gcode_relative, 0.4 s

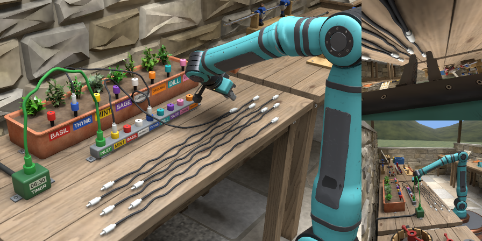R 592 -226 861, -3 -73 -69, 100 -3 0, 19. Camera -297 969 1527, 61 -65 -46, -72 -69 1

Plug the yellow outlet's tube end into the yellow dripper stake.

G91 G1 X-13.0 Y1.7 Z-29.8 A1.2 B-0.6 C0.0 S18.8
